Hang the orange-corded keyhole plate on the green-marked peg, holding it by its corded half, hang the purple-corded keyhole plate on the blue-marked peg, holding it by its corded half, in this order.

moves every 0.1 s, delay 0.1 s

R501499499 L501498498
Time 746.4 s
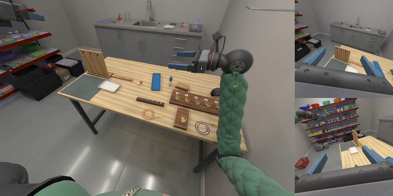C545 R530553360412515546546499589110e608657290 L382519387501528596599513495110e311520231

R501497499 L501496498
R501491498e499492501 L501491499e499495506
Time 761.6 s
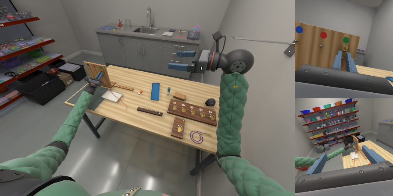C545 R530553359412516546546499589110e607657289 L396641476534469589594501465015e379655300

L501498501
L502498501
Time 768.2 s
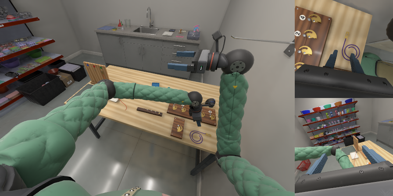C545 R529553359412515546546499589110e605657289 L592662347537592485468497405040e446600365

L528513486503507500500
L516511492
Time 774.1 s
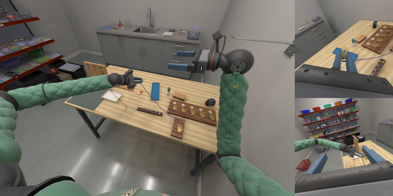C545 R529553359412516546546499589110e607657289 L488623422573538556536549420015e342586324

L439499528504490486500e487521471
L444500525503491487500
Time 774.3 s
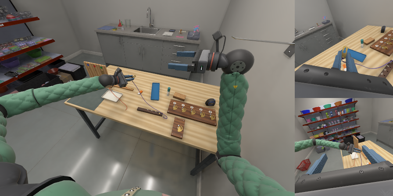C545 R530553359412516546546499589110e607657289 L472622430572528563548546425015e336589315

L448501523503491488500
L447502523504491488500
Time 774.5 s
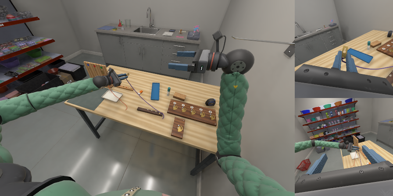C545 R530553359412516546546499589110e608657289 L460622435570519568557542429015e333593309

L447503522504491488500
L439504524504490486500e504528483
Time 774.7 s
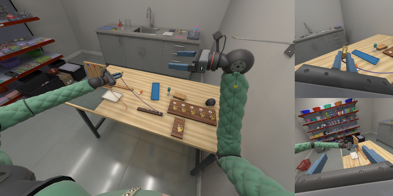C545 R530552359412516546546499589110e607657289 L448622441567512573565539434015e332599303

L428505528504489484500e506526487
L422507531505489484500
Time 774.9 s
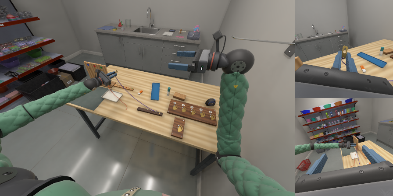C545 R530553359412516546546499589110e607657289 L435623446563503578572533440015e332605298

L420511532506489484500
L419512533507489483500
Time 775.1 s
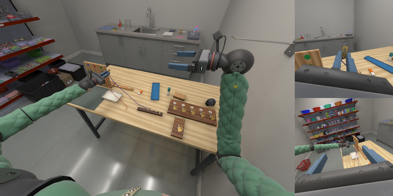C545 R530553360412516546546499589110e608657290 L418625453557494582580526446015e332608295

L423514532507491484500e519519516
L423516533507492485500e525519525
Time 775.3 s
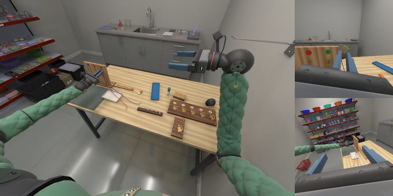C545 R530553360412516546546499589110e608657289 L401627461549483585587518454015e334611296

L424518535507493485500
L436519534506495488500
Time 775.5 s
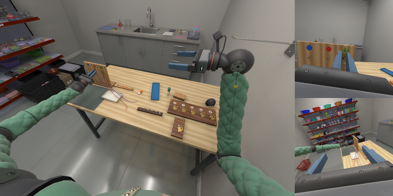C545 R530553360412516546546499589110e608657289 L383631468542473587591511459015e338614299

L452518533505497491500
L473513528503498495500
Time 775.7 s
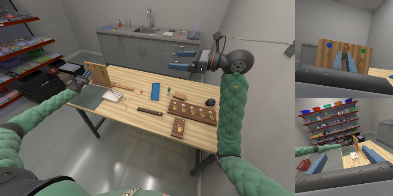C545 R530553359412516546546499589110e608657289 L368636476537465586593504462014e344616307

L489509522
L497504515500499499500
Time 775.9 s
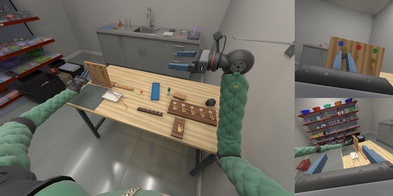C545 R530553359412516546546499589110e608657289 L361639482534462586593501463014e352617315

L501501508e520497524
L502499504e515496519
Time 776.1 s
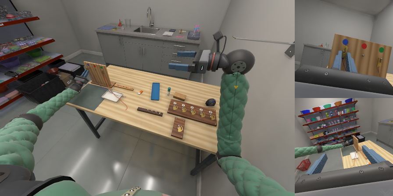C545 R530553359412516546546499589110e608657288 L360641486534461586593501464014e356617320

Le513498514
L502498500
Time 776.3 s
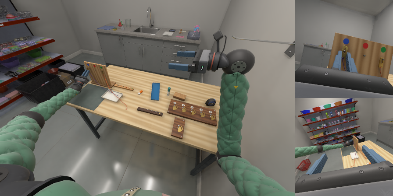C545 R530552359412516546546499589110e608657289 L360641487533461586593500464014e356616322

L502498499
hold
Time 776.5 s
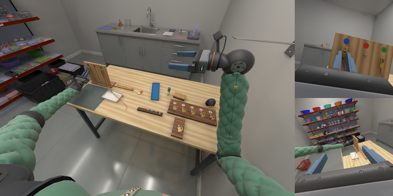C545 R530553359412516546546499589110e608657289 L360641488533461586593500464014e357615322

hold
hold
